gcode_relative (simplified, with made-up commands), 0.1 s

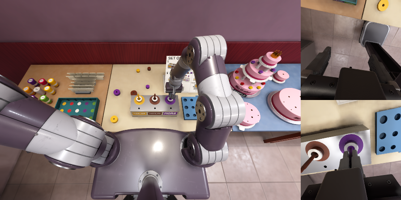R 416 -141 174, 0 -1 -100, 1 -100 1, 9. L 139 415 317, 0 0 -100, 1 -100 0, 94. Base. Head 0 62. Camera 4 1 882, 47 0 -88, 0 -100 0

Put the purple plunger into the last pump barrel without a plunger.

T1 G91 G1 X0.4 Y0.0 Z-0.8 A0.0 B0.0 C0.0 S6.1
T2 G91 G1 X0.4 Y0.1 Z-0.1
